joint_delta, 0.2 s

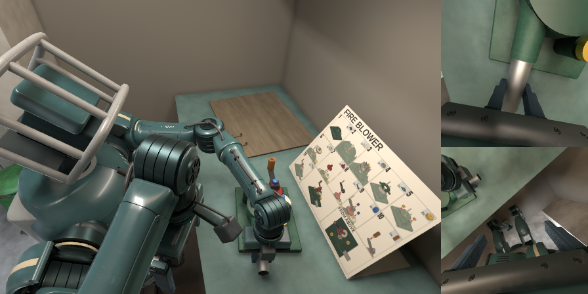R joints 151 52 -100 110 -40 112 -94, 277 -221 303, -1 0 -100, -35 -94 0, 110. L joints 98 -11 -92 61 98 -91 -23, 462 -126 45, 0 1 -100, 100 -8 0, 31. Torso joints 251. Base. Camera 319 -444 733, 7 74 -67, 100 -9 1

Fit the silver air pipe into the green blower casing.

R500499500499500500500500 L510522487526515509502470 B500500500
